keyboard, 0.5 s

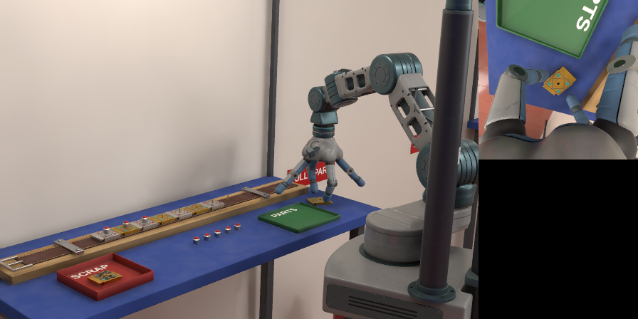R 239 672 2094, 0 100 0, -34 0 94, 55, tips 0 -37 157, 125 0 138, 0 37 157, -125 0 138. Base. Camera 703, 1 27 96, 100 -2 0

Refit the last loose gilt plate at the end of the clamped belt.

> f17 s1 x15 thumb 0 9 0 middle 0 -8 0
